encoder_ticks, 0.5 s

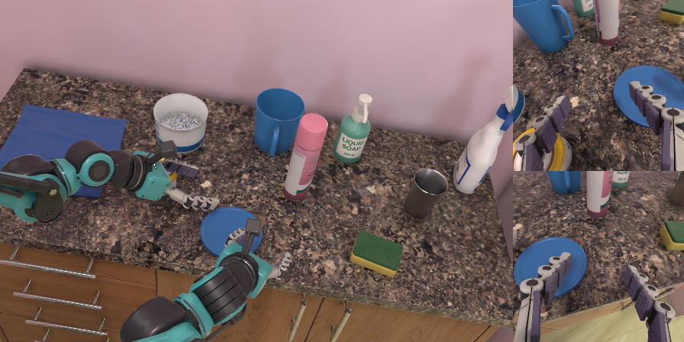R joints -6 24 133 27 40 154, 696 -37 64, 73 37 -58, 38 -92 -10, 76. L joints 2 19 136 19 37 160, 679 151 65, 80 -17 -58, -17 -98 6, 86. Torso joints 27. Camera 252 -412 903, 48 47 -74, 78 -61 12
1982,2316,3566,2353,2505,3797,76,2072,2263,3593,2267,2474,3872,86,27

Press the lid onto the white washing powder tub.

1981,2333,3587,2352,2505,3799,36,2069,2285,3619,2264,2475,3875,46,27
